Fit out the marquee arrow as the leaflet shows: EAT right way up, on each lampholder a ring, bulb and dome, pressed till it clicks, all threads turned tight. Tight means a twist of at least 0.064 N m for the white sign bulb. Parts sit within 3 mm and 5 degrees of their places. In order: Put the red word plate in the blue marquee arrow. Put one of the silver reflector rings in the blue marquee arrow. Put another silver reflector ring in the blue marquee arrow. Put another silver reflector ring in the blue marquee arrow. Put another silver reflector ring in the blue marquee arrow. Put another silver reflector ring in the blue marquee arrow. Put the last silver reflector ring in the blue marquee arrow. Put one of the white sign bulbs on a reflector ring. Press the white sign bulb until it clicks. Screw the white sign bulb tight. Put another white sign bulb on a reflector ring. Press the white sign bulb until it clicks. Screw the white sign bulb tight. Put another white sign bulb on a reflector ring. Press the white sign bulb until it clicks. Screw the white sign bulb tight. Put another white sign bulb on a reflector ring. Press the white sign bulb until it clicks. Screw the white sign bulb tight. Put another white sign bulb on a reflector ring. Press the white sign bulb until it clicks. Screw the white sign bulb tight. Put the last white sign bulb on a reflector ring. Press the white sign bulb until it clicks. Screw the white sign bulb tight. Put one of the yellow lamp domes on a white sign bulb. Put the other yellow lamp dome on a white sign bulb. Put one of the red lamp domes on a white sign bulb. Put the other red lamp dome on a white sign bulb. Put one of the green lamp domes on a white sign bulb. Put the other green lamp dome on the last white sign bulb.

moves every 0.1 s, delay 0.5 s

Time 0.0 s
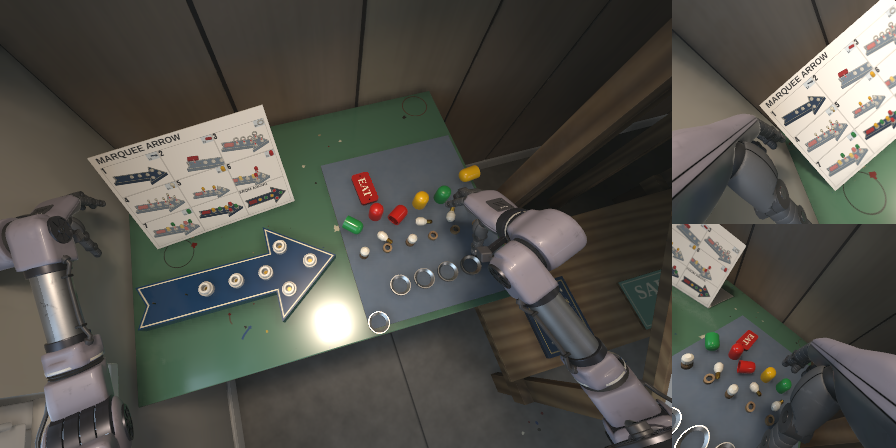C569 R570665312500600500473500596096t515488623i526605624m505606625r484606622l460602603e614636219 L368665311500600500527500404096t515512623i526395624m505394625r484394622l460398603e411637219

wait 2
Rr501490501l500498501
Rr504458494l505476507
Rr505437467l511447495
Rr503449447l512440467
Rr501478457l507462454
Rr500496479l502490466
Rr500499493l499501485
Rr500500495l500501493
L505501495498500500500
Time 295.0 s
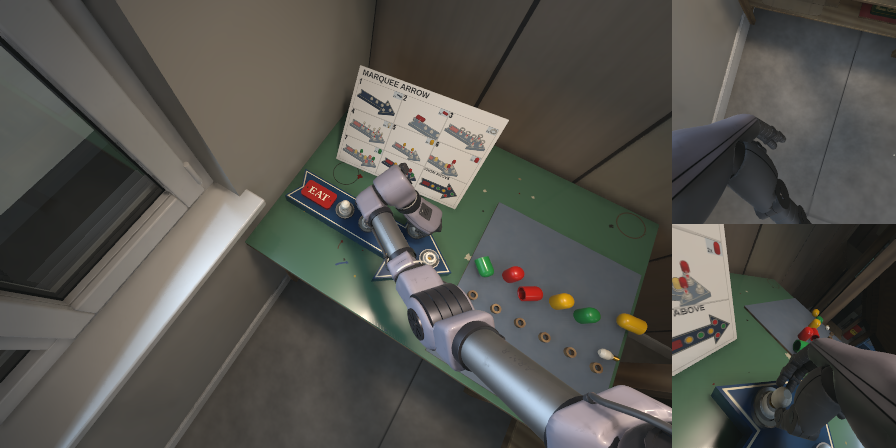C569 R555713333501600500595500467026t509526623i522568625m505568624r488543557l472540551e540642264 L457770141530561427520421442096t515512623i526395624m505394625r484394622l460398603e462644152

R517476488498493501500t501499501i500501500m500501500
R528482480496489501500
R537488475494485502500t500499500
R543493471493483502500
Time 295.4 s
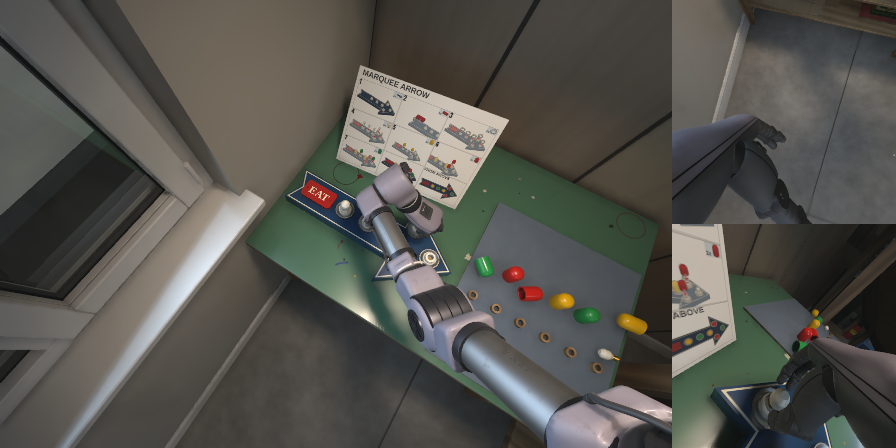C569 R555711333500600500595500467034t514522624i523571626m505572626r489541564l473538558e540643263 L457770141530561427520421442096t515512623i526395624m505394625r484394622l460398603e462644152

R544496470493483502500
R544498469493482502500
R543500470494483501500
R544502470494483501500
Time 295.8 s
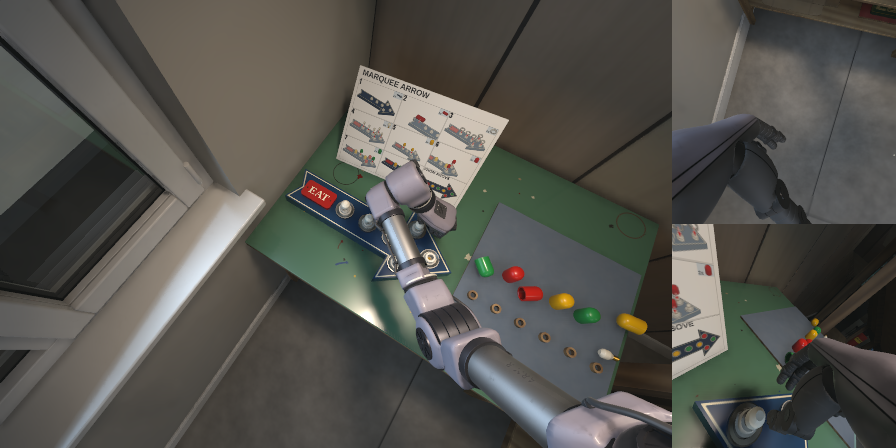C569 R562702328499600497597500477036t515521625i523572626m505572626r489540566l473538559e546648254 L456770141530561427520421443096t515512623i526395624m505394625r484394622l460398603e462644152

R543503470493483500500
R544503469493482500500
R543504469493482500500
R543505469493483499500
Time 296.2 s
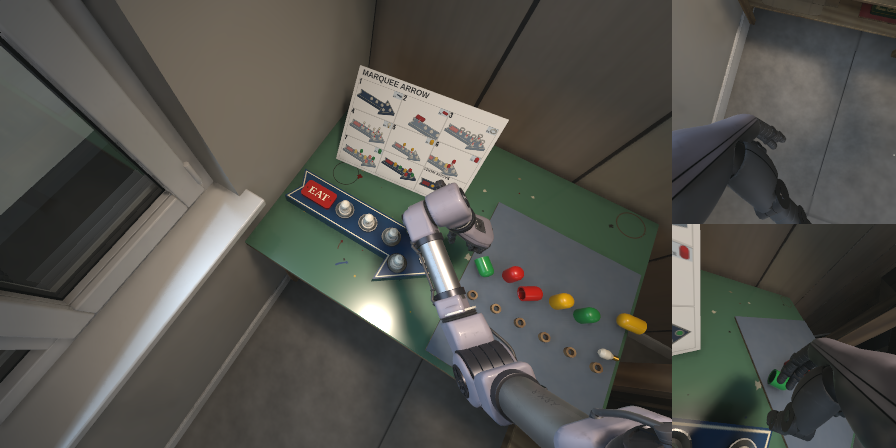C569 R580700315498599487600503503036t515521624i523572626m505573626r489540566l473538559e563653239 L457770141531561427520421443096t515512623i526395624m505394625r484394622l460398603e462643152

R543506469493483499500
R543506469493483499500
R543506470494483498500
R543506469494483498500
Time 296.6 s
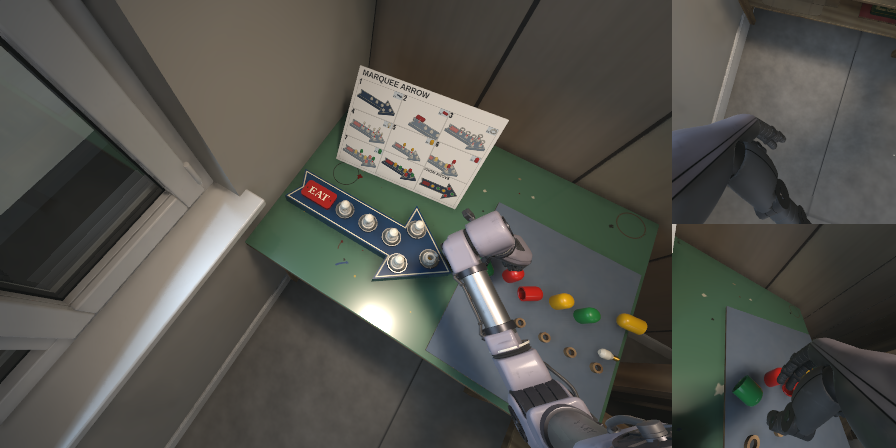C569 R600701301502597477596505528036t515521624i523572626m505573626r489540566l473538559e584650224 L456770141530561427520421442096t515512623i526395624m505394625r484394622l460398603e462644152

R543507468494483498500
R542508469494483497500
R542510469494483496500
R542511469495483496500
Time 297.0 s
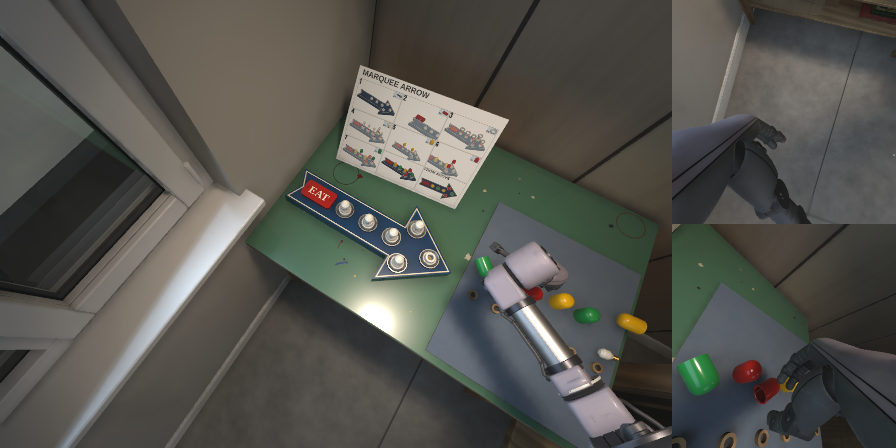C569 R618703288511594468585508551036t515521624i523572626m505573626r489540566l473538559e607638211 L457770141531561427520421443096t515512623i526395624m505394625r484394622l460398603e462643152

R541513469495483496500
R541515468495483496500
R539515471496485496500
R536515473497486496500
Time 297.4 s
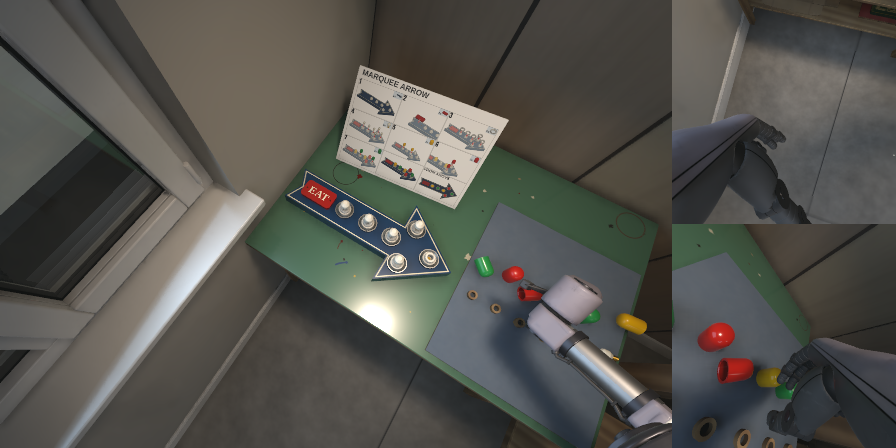C569 R637706274523590464570511571036t515521624i523572626m505573626r489540566l473538559e625619204 L457770141531561427520421443096t515512623i526395624m505394625r484394622l460398603e462644152

R528514478497489497500
R517512485498493498500
R508508493500496499500
R503504498
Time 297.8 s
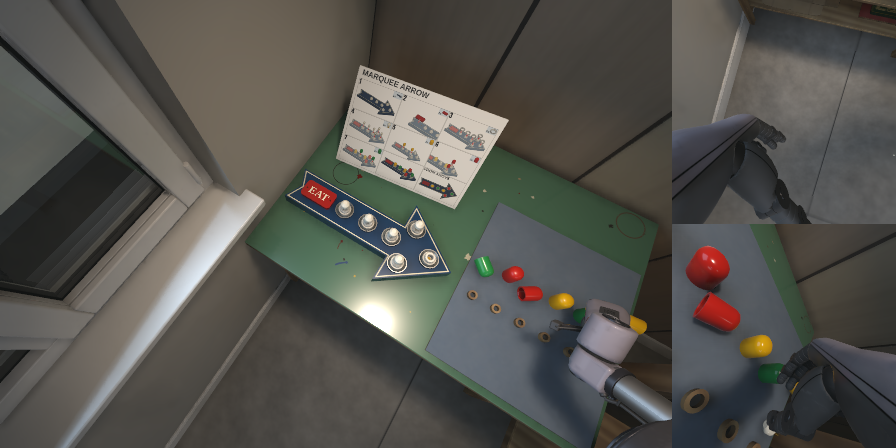C569 R656711261538585464550513585036t515521624i523572626m505573626r489540566l473538559e631608200 L457770141531561427520421443096t515512623i526395624m505394625r484394622l460398603e462643152

R501502500500500500500
hold
hold
hold
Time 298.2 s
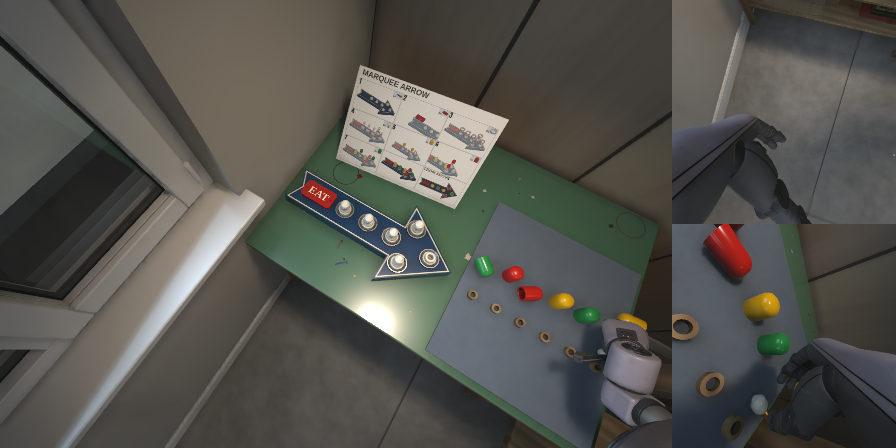C569 R669717252547582467536516592036t515521624i523572626m505573626r489540566l473538559e629609196 L457770141530561427520421442096t515512623i526395624m505394625r484394622l460398603e462643152

R503508498501503501500t500501500i500499500m500499500
R505516495501505502500t501506499i500497499m500497499r500500499
R505519494500504502500t500502500i500499500m500498500r500500501
R505518495t500503500i500498500m500498500r500499500
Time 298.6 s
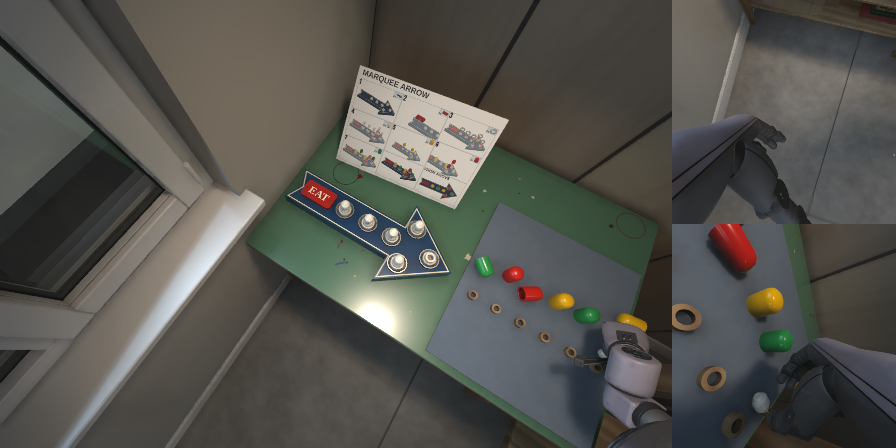C569 R669719251548582468535515592036t515521624i523572626m505573626r489540566l473538559e628610196 L456770141530561427520421442096t515512623i526395624m505394625r484394622l460398603e462644152

R504514496t500507499i500496500m500496499r500500499l500500499
R501508497t500502500i500498500m500497500r500499500l500500501
Rt500503500i500496500m500495500r500500501
R500501499t500502500i500496500m500496500r500500501l500500501
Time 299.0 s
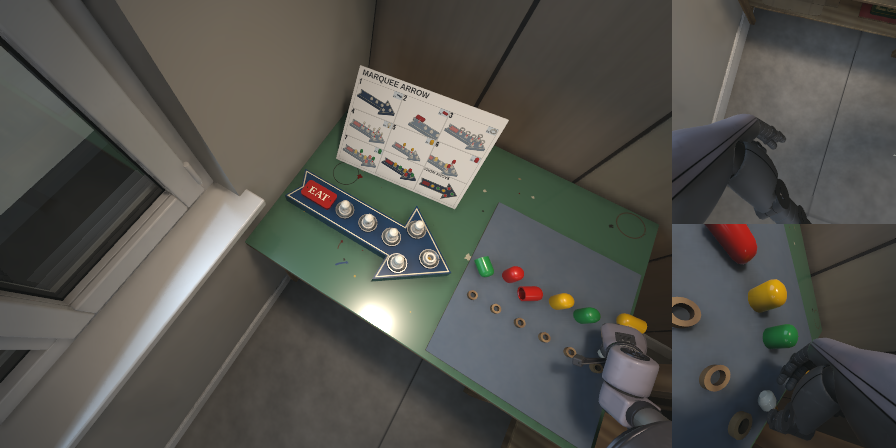C569 R671723250545583467539516591031t515524624i523570625m505571625r489540565l473538559e626613196 L456770141530561427520421442096t515512623i526395624m505394625r484394622l460398603e462643152

Rt500503500i500496500m500495500
Rt500500501i500495500m500496500
Rt500503499i500497499m500499499l500500499
Rt501511497i500495498m500497498r500500497l500500497
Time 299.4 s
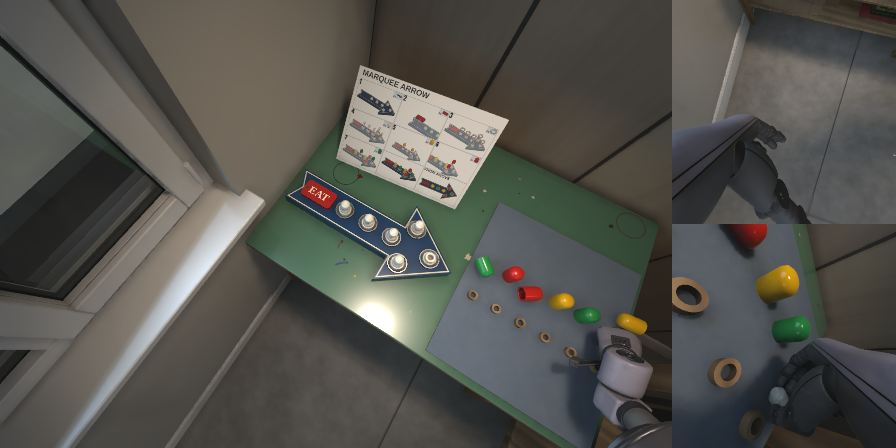C569 R672728248545583466539516591024t515528624i522567625m505567625r489540565l473538559e622620197 L457770141530561427520421442096t515512623i526395624m505394625r484394622l460398603e462644152

R500500498t502519494i499493497m500494497
R499492500500500501500t502517495r500500497l500500497
R495484503500499503500t501510497i499493498m500495498r500500497l500500498
R487481509500497506500r500500497l500500498
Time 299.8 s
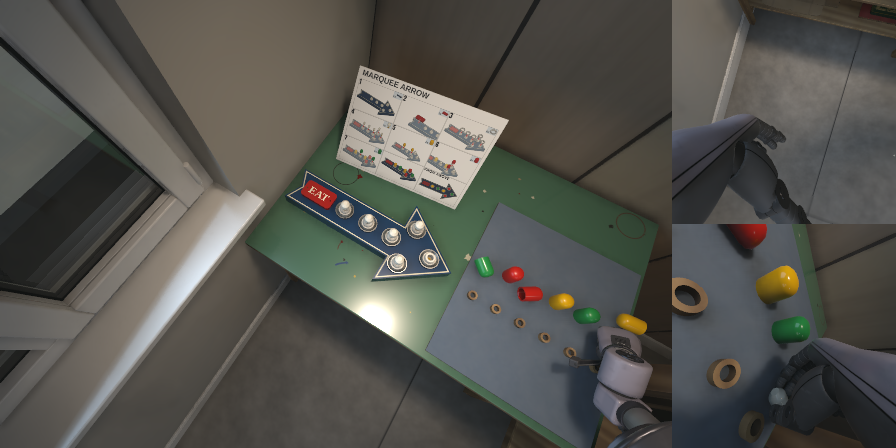C569 R672728249545583466539516591020t515528625i522564626m505562625r489540566l473538560e622620197 L457770141530561427520421442096t515512623i526395624m505394625r484394622l460398603e462644152

R478484514499495510500t501510497m500494498r500500497l500500498
R469488519498493514500t501511497r500501497l500500498
R464491522498492516500t501513496i499492498l500501498
R462493523499492517500t501515496i499491498m500493498r500501497l500501498
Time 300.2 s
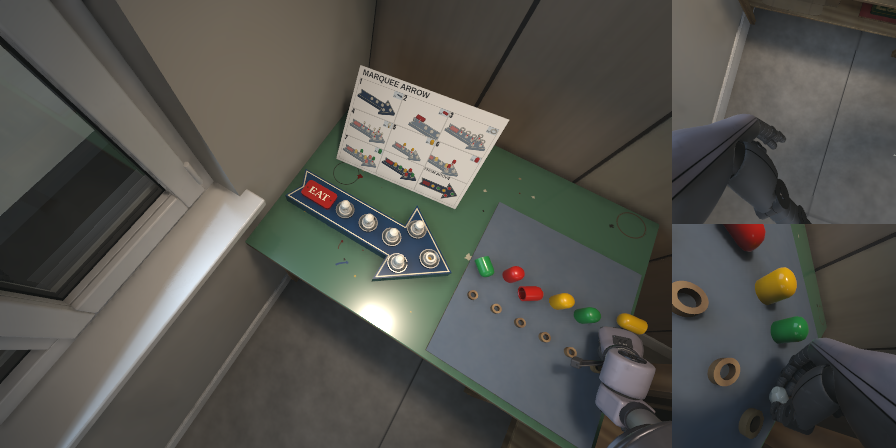C569 R671726248544583466539516591017t515531624i522565625m505563625r489540563l473538556e623618196 L456770141530561427520421443096t515512623i526395624m505394625r484394622l460398603e462643152

R462493523499492517500t501516495m500493497r500501498l500501498
R463493523498492517500i499490497m500492497
R463493524498492518500t502517495r500501499l500501499
R463493524498492517500
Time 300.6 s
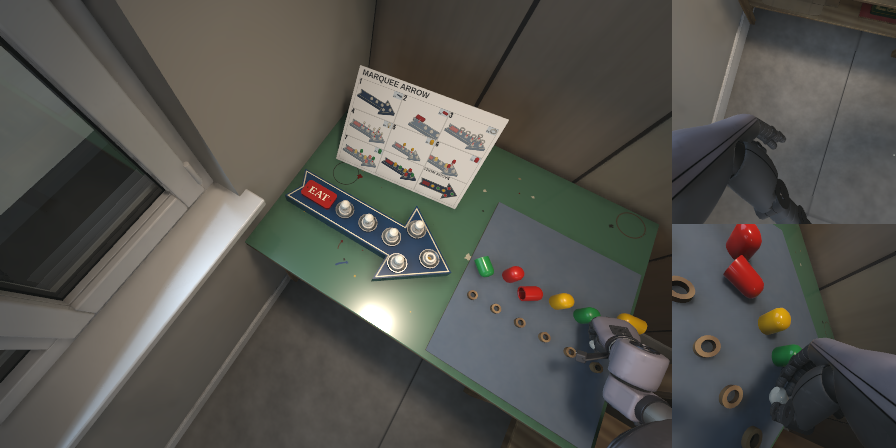C569 R660720255532589468528523593017t515531624i522564625m505562625r488541559l473538554e631607198 L457770141531561427520421443096t515512623i526395624m505394625r484394622l460398603e462643152

R463493523499492517500
R462493524499492518500
R464494524498492517500
R464494523498492516500
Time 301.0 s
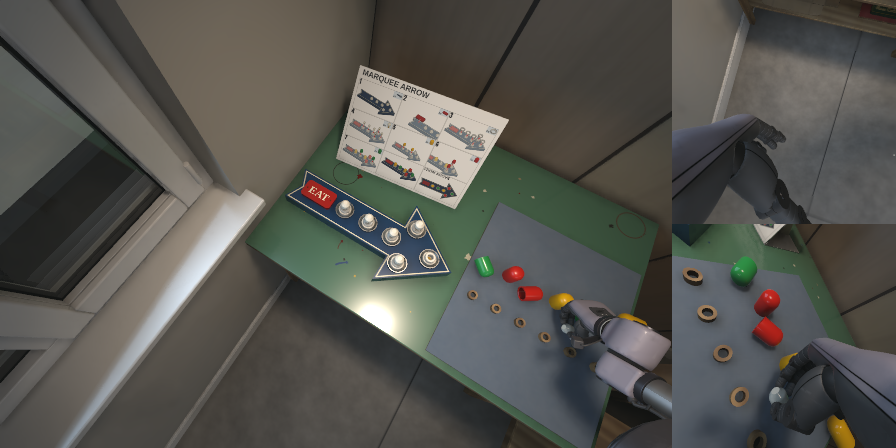C569 R643717265513594469510530595017t515531624i522564625m505562625r488542557l473539552e635602204 L457770141530561427520421443096t515512623i526395624m505394625r484394622l460398603e462643152

R463494523498492517500
R463494523498493517500
R462494525498492517500
R462495524498492517500
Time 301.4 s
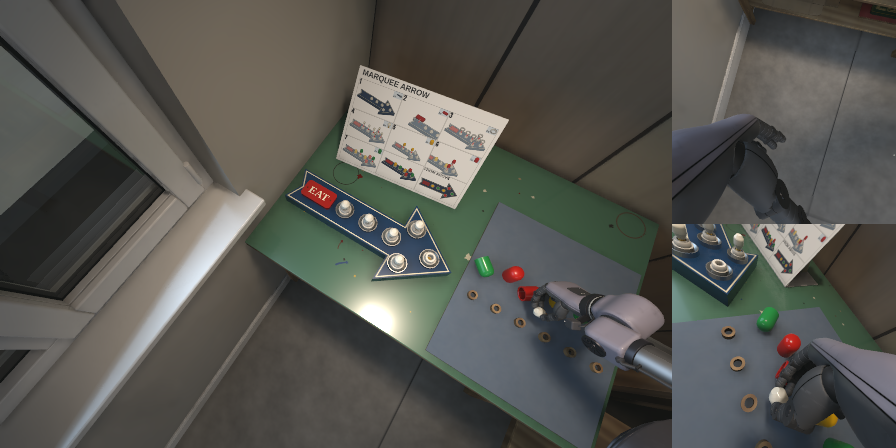C569 R626714275493594468490532594016t515531624i522564625m505562625r488542556l472540551e638599213 L457770141530561427520421442096t515512623i526395624m505394625r484394622l460398603e462643152

R462495524498492518500
R462495524498492517500
R462494524498492517500t501511497i499493498m500494498r500501500l500501499
R462495524498492517500
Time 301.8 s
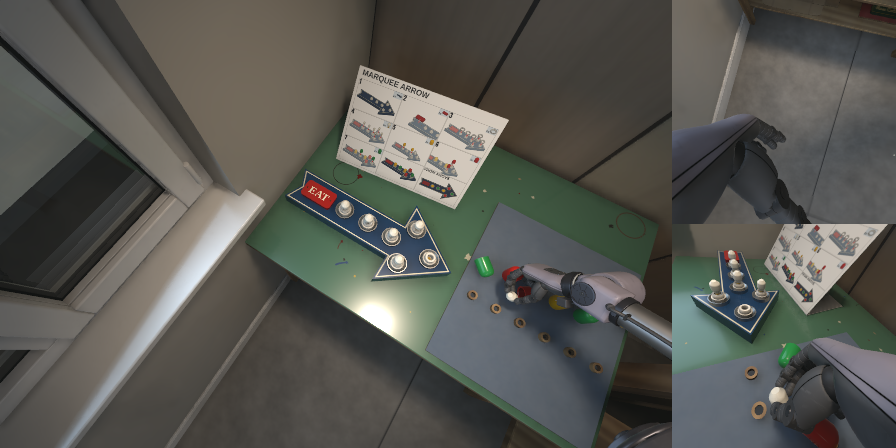C569 R609712285474589463472529591016t515531624i522564625m505562625r488542556l472540551e636604221 L457770141530561427520421442096t515512623i526395624m505394625r484394622l460398603e462643152

R463496524498492517500
R463496524499492517500t502513496
R462495524499492516500
R466496521498493514500t502514496i499492498m500493497
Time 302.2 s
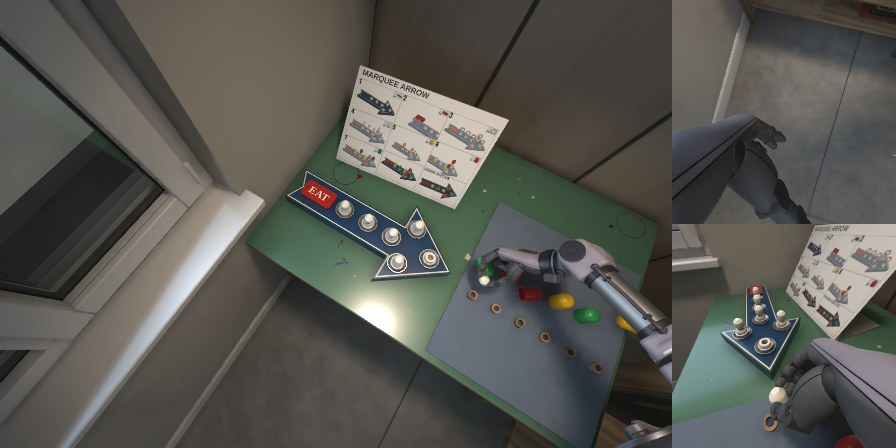C569 R592709295457579457454522586016t515531624i522564625m505562625r488542556l472540551e628619227 L457770141530561427520421442096t515512623i526395624m505394625r484394622l460398603e462643152

R470498518498494513500t502516495i499491498m500492497
R480501512499496509500t501514496m500493497
R490503506500498504500t501516495i499491497m500492497
R497504502t501514495i499492497m500493497
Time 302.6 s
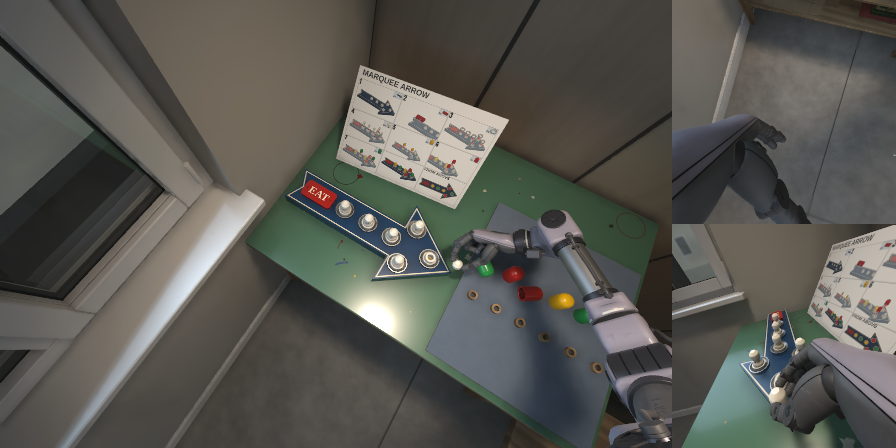C569 R575706305444566449439510579017t515531624i522564625m505562625r488543556l472541550e613633240 L456770141530561427520421442096t515512623i526395624m505394625r484394622l460398603e462643152

Rt501511497i500493498m500495498
hold
R500501500
hold
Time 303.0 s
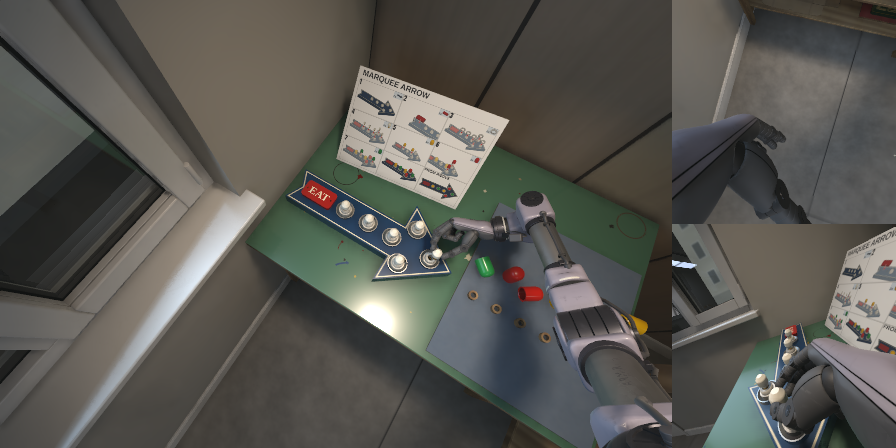C569 R564706311438555443433500574016t515531624i522564626m505562625r488543556l472541550e599638254 L456770141530561427520421442096t515512623i526395624m505394625r484394622l460398603e462644152

hold
hold
R501501499503500502500
R502502499506500504500
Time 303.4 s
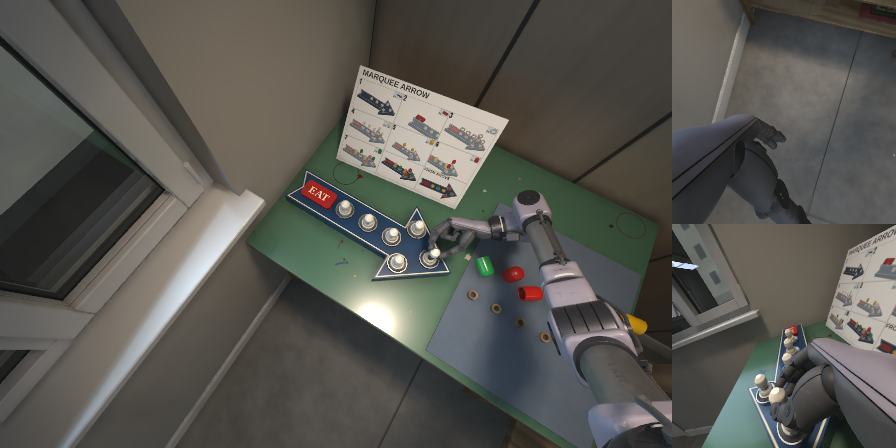C569 R563706312438555443432500574017t515531624i522564625m505562625r488543556l472541550e597638256 L457770141530561427520421442096t515512623i526395624m505394625r484394622l460398603e462644152

R502505500505500503500
R501507501
R499507500501500501500
R499507499t501509498i500495499m500496499
R500505500t500503499i500498499m500499499
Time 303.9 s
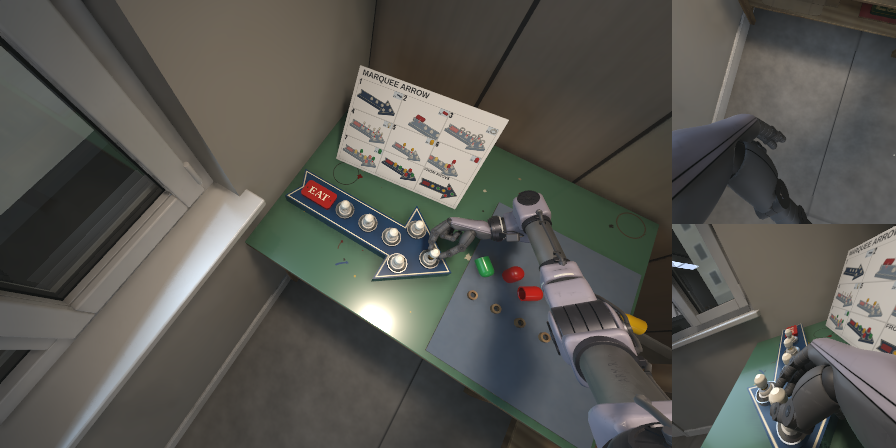C569 R563707312438555444432498574017t515531624i522564625m505562625r488543556l472541550e597638257 L456770141530561427520421442096t515512623i526395624m505394625r484394622l460398603e462644152

R500503500t500499500i500501500m500501500
R500502500
Rt500499500i500501500m500501500
Rt500499500i500501500m500501500
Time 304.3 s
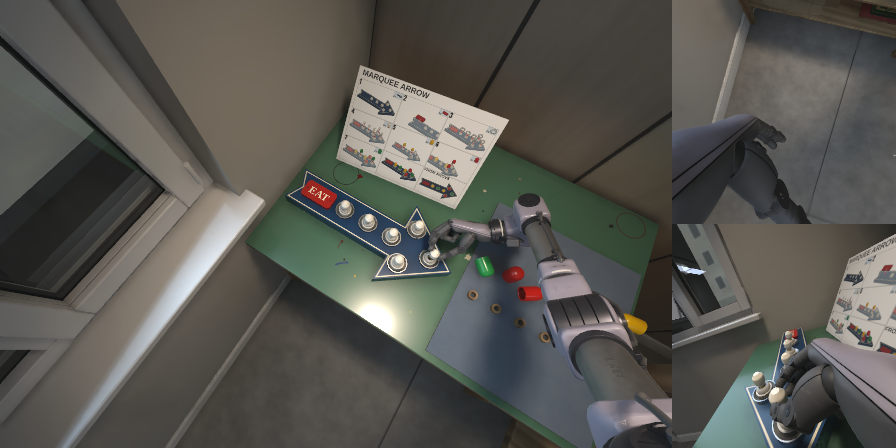C569 R564709312436556447433493574017t515531624i522564625m505562625r488543556l472541550e595637260 L456770141530561427520421442096t515512623i526395624m505394625r484394622l460398603e462644152

Rt500497500i500503500m500503500
Rt500493500i501507500m500507500r500499503l500499503
Ri501507500m500507500r500498506l500499504
Ri500504500r500497507l500499504
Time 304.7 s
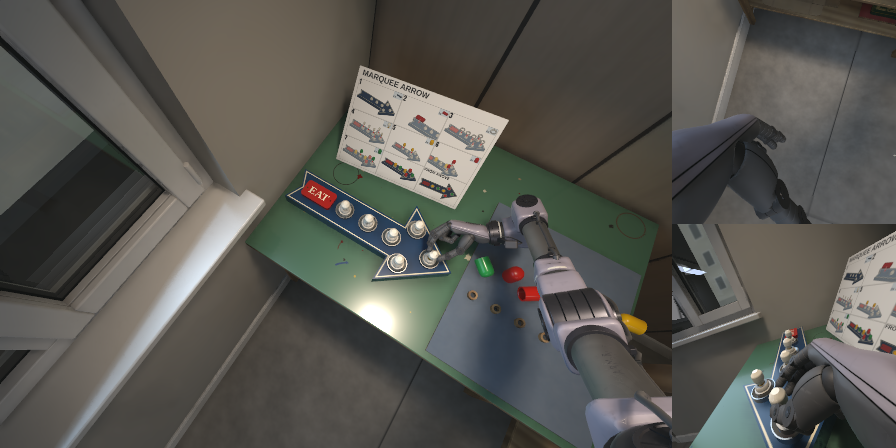C569 R564711312436556447433492574020t515529624i522565626m505563625r488543556l472541550e593637262 L457770141530561427520421442096t515512623i526395624m505394625r484394622l460398603e462643152

Rr500498506l500499505
R500500500502500497500m500501500r500499504
R500499500505500493500l500499504
R500499498508500490500l500499502
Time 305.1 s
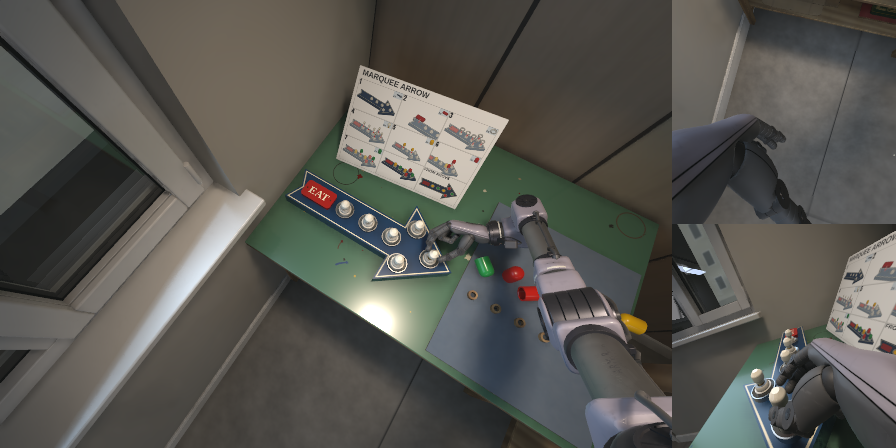C569 R564711312436556447433492573030t515524624i523570626m505568625r488543558l472540552e593637262 L457770141530561427520421442096t515512623i526395624m505394625r484394622l460398603e462643152

R498498497510500488500r500500501
R496498497511500487500
R497498498511501486500
R497498498511501486500l500500501
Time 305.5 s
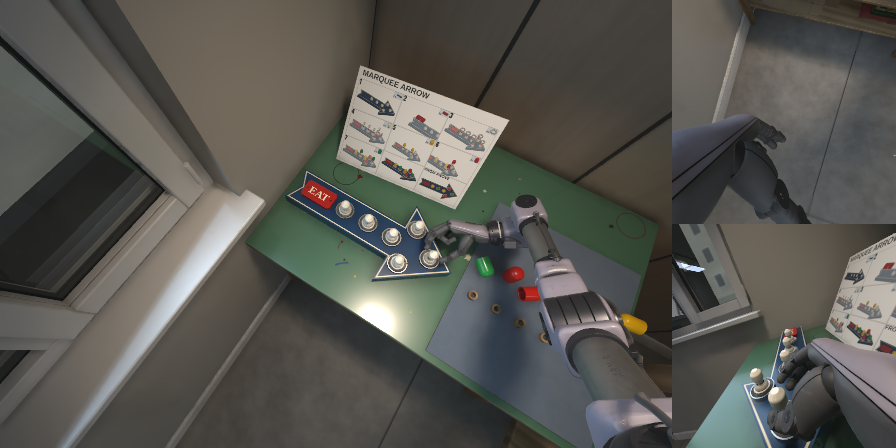C569 R564711312438559448432493573035t515522624i523572626m505572625r489540565l473539557e594637260 L456770141530561427520421442096t515512623i526395624m505394625r484394622l460398603e462644152

R497499497511501486500
R496499497512501486500
R496499497512500486500
R497500497512500486500
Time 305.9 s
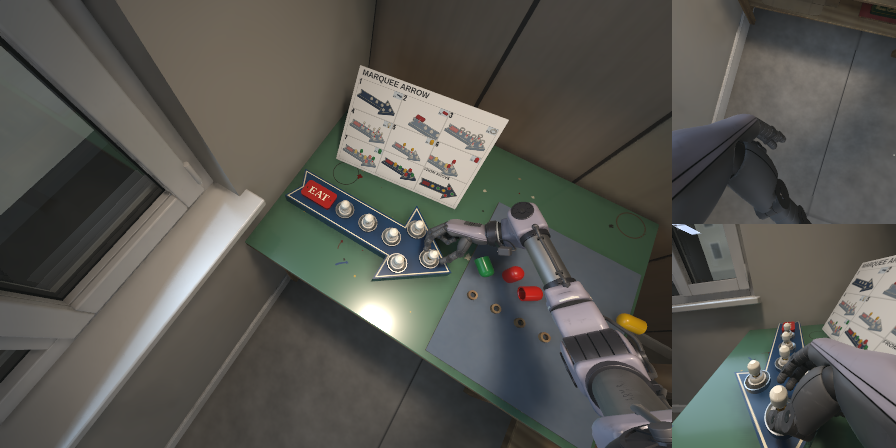C569 R563711311451576458431495572035t515522624i523572626m505572625r489540566l473538559e601640245 L456770141530561427520421443096t515512623i526395624m505394625r484394622l460398603e462643152

R496500498512501486500
R496500497512501486500
R496500497512501486500
R497500497510501488500
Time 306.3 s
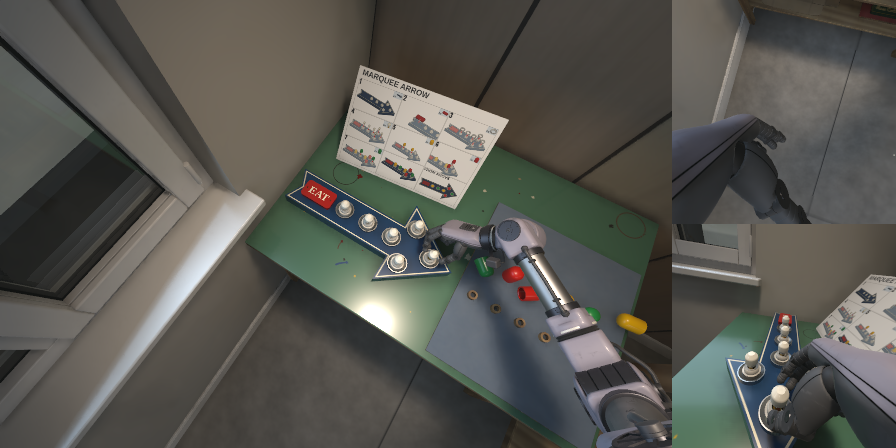C569 R563711311468591473431498573035t515522624i523572626m505572625r489540566l473538560e604641233 L457770141530561427520421443096t515512623i526395624m505394625r484394622l460398603e462644152

R498500498508499490500
R499501499505483494500
R500501500502462498500
R502499502500451500500
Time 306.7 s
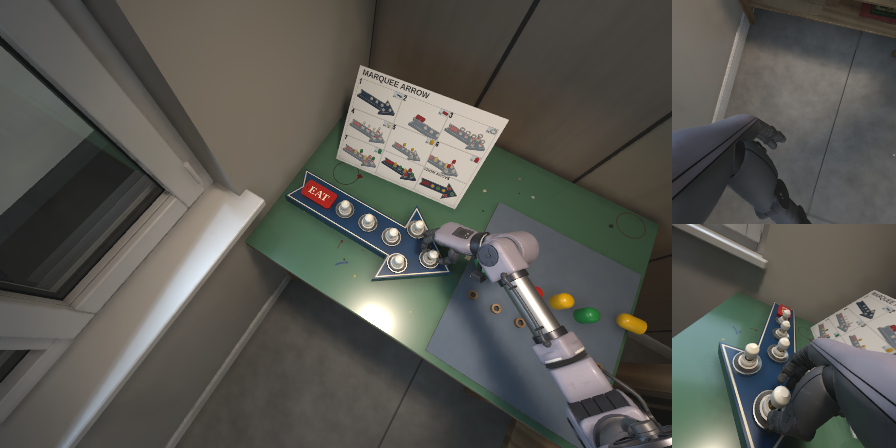C569 R562711310488599490432499573035t515521624i523572626m505572625r489540566l473538560e600643223 L457770141530561427520421443096t515512623i526395624m505394625r484394622l460398603e462643152

R502499502499448500500i500498500m500499500
R500499500499446501500t500504500i499495500m500495500
R499499500499447501500t500508500i499491500m500492500
R500499501499447501500t500510500i499494500m500495500
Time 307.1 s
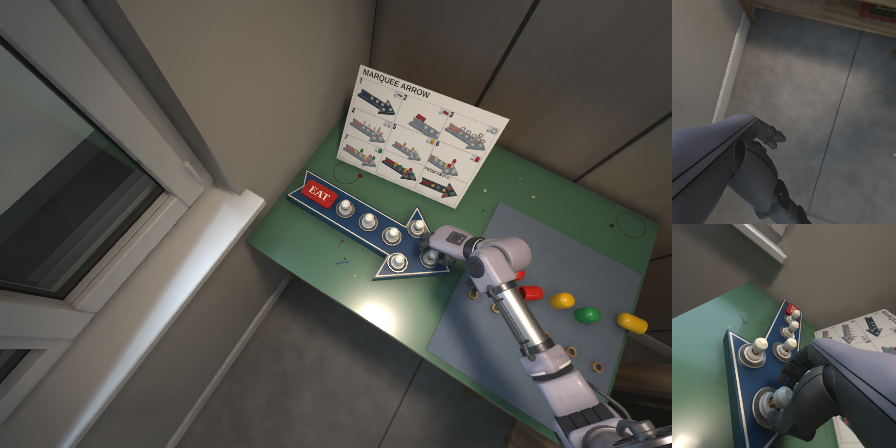C569 R562711309500600500420500560035t515521624i523572626m505572625r489540566l473538560e596646218 L456770140530561427520421443096t515512623i526395624m505394625r484394622l460398603e462643152

R500499501499450500500t500504501i499494500m500495500
R499499500499481500500t500503501i500496500m500499500
R499500500498522500500t501503499i500496499m500497499l500500499
R502500498499545500500t501511496i500494498m500496498r500500497l500500497
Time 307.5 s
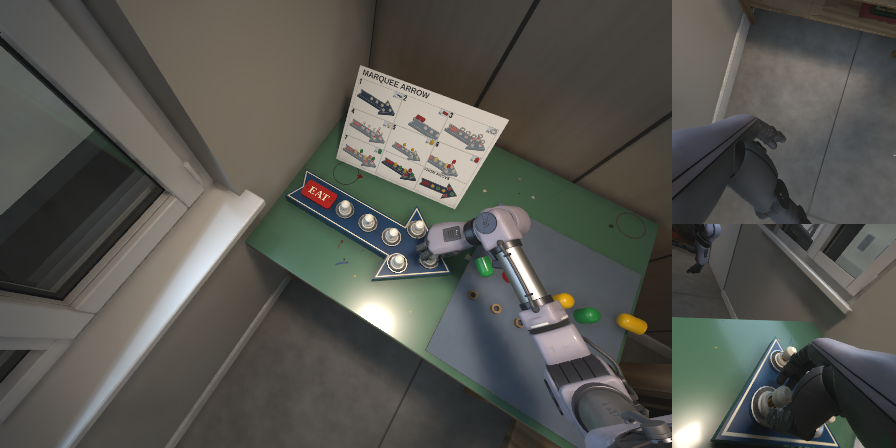C569 R562711310501600501401501487030t515523624i522569626m505569625r489540566l473538560e595645236 L456770141530561427520421442096t515512623i526395624m505394625r484394622l460398603e462643152

R501500499500550500500t502514495i499493497m500494497
R500500499500551501500t502514495i499492497m500493497r500500497
R500500500500552501500t502514495i499492497m500493497r500500497l500500498
R499499500501551501500r500500497l500500498
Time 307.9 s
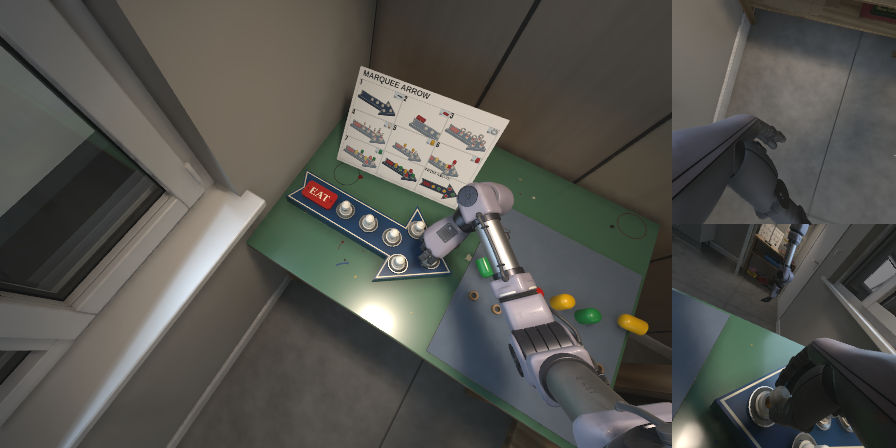C569 R562711310500600501415501448020t514528625i522563626m505564625r489540566l473538560e584647249 L456770141530561427520421442096t515512623i526395624m505394625r484394622l460398603e462644152

R499499500501551500500r500500497l500500498
R499499500501552500500r500501497l500500498
R499499500501552500500
R500499500501551500500t503514496r500501497l500501498
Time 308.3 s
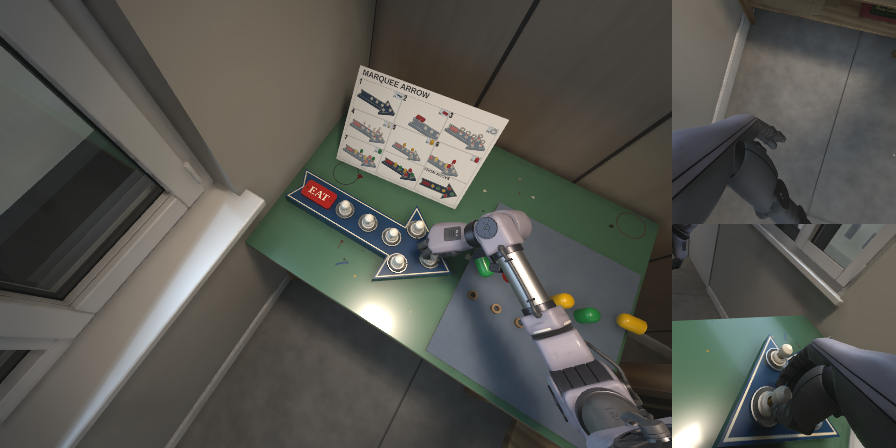C569 R562712310501600499402501518018t514531624i522563625m505564625r489540563l473538557e596645234 L457770141530561427520421442096t515512623i526395624m505394625r484394622l460398603e462643152

R500499501501550500500
R500499501500552499500
R500499501500551499500r500501499l500501498
R500499501500551499500
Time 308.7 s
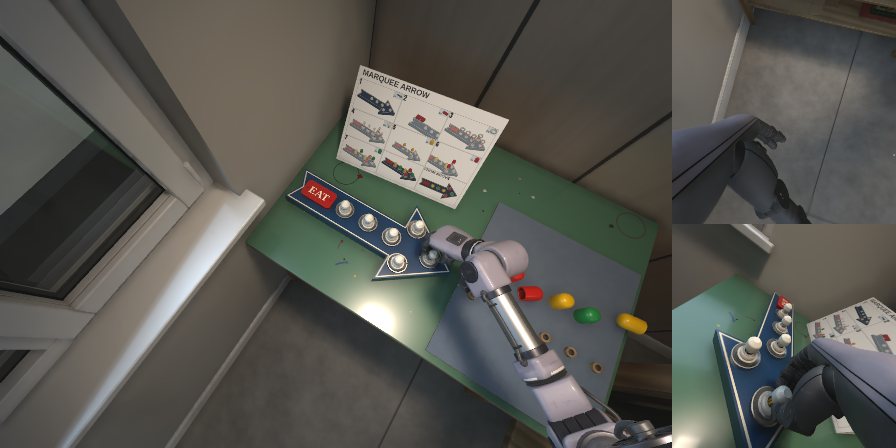C569 R562712310500600499441501581018t514531623i522563625m505563625r488541559l473538554e593647216 L456770141530561427520421443096t515512623i526395624m505394625r484394622l460398603e462643152

R500499501500550498500
R500499501500551498500
R500499501500551499500
R500499501500551499500
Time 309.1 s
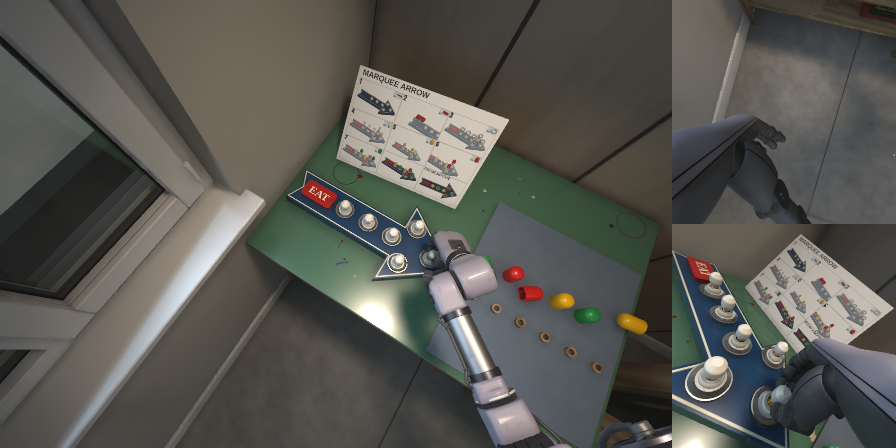C569 R562712310499600499513501599018t515531623i522564625m505563625r488541556l473539553e573652207 L456770141530561427520421443096t515512623i526395624m505394625r484394622l460398603e462643152

R501499501499551499500
R501499501499552499500t500514496i499491498r500501500l500501500
R501499501499551500500t500512497i499492498m500495498
R501499500499550500500t500505499i500497499m500498499
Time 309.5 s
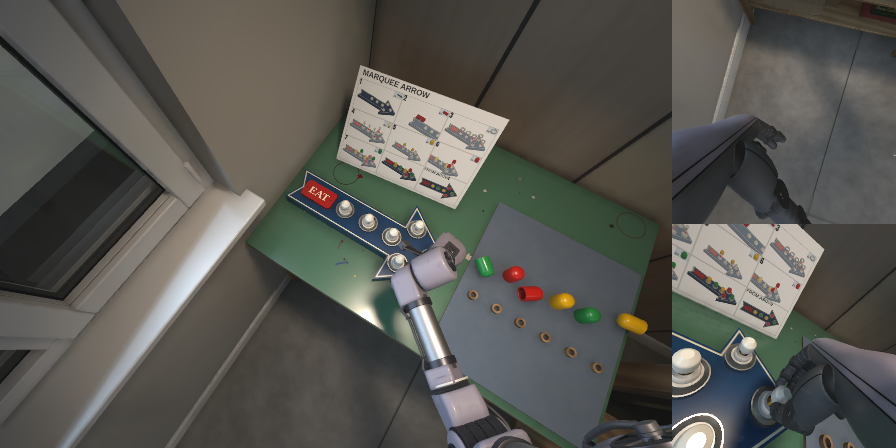C569 R562712310499600500577501564018t516531624i522564625m505563625r488542556l472540551e555654212 L456770141530561427520421442096t515512623i526395624m505394625r484394622l460398603e462643152

R501499500498550500500t501500500i500501500m500501500r500499500l500499500
R501499500498535500500
Rt501500500i500501500m500501500
R500500499499503500500t501499500i500502500
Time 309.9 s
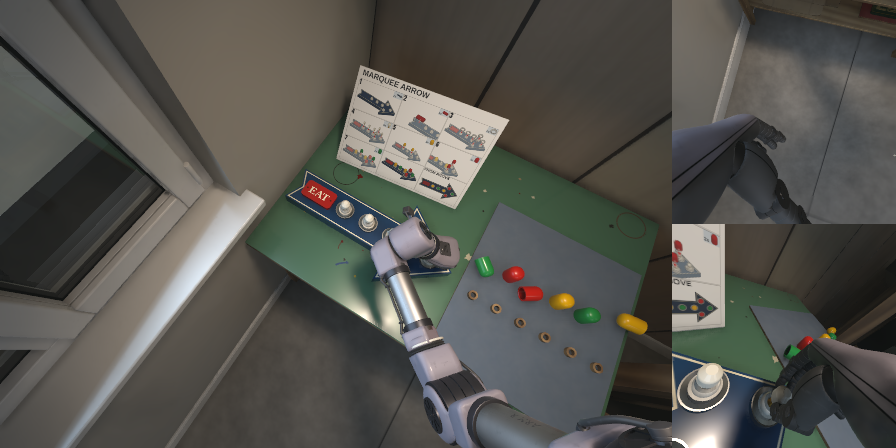C569 R562712311500600501600500494018t515530624i522563625m505563625r488543556l472540551e547654229 L456770141530561427520421442096t515512623i526395624m505394625r484394622l460398603e462643152

Rt501498500i500503500m500502500
Rt500495500i501506500m500506500r500499502l500499502
Rt500495500r500499505l500499504
Rr500499505l500499505
